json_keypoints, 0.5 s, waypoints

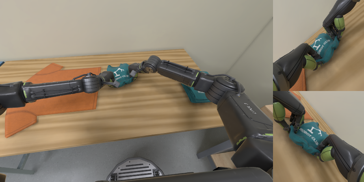R 615 -23 22, 12 15 -98, 82 54 18, 3, tips 14 34 125, 18 52 126, 4 53 125, -13 47 122, -27 49 110. L 568 97 23, 26 -13 -96, -94 18 -28, 3, tips 15 -34 126, 21 -52 126, 4 -53 126, -13 -47 121, -28 -49 109. Base. Head -5 50. Camera 99 -6 503, 64 -6 -77, -9 -100 0
{"right": {"points": [600.4, -41.0, 139.5, 604.9, -29.7, 19.5, 624.1, -17.0, 23.7], "thumb": [13.7, 34.1, 125.1], "index": [18.3, 52.2, 125.9], "middle": [4.4, 52.8, 125.1], "ring": [-12.8, 47.0, 121.8], "little": [-27.3, 49.4, 109.5]}, "left": {"points": [537.0, 112.4, 137.8, 556.9, 98.8, 19.7, 578.7, 94.7, 26.1], "thumb": [15.3, -34.3, 125.5], "index": [21.2, -52.3, 126.2], "middle": [4.3, -52.5, 126.1], "ring": [-13.0, -46.5, 121.4], "little": [-27.5, -49.0, 109.3]}, "base": [0.0, 0.0, 0.000], "head": [-0.088, 0.872]}

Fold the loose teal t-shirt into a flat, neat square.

{"right": {"points": [598.4, -53.1, 174.0, 609.7, -31.7, 56.0, 625.3, -20.4, 61.2], "thumb": [16.9, 59.1, 115.8], "index": [19.3, 37.7, 120.0], "middle": [4.7, 47.7, 123.0], "ring": [-12.8, 46.9, 121.8], "little": [-27.1, 50.2, 109.5]}, "left": {"points": [541.7, 114.3, 172.0, 563.8, 99.4, 54.6, 583.0, 97.9, 60.1], "thumb": [17.2, -60.7, 116.0], "index": [19.6, -37.0, 120.2], "middle": [4.7, -44.8, 122.1]}, "base": [0.2, 0.1, 0.000], "head": [-0.090, 0.872]}
